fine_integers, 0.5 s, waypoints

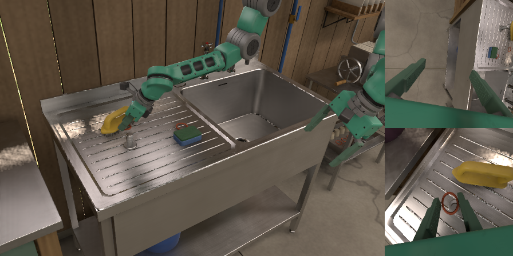R 328 -593 94, 6 -56 -83, -99 -10 0, 38. L 478 38 283, -2 -41 -91, -75 -60 29, 104. Base. Camera 1244 -138 800, -80 -18 -57, -26 96 6
32806,-59256,9431,19881,-17959,6079,3777,47826,3768,28308,24964,-11289,2112,10400,0,0,0

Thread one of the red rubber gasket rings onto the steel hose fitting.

32103,-57830,8258,19629,-18171,5988,3749,47837,3752,28316,24963,-11286,2131,10400,3,-4,4
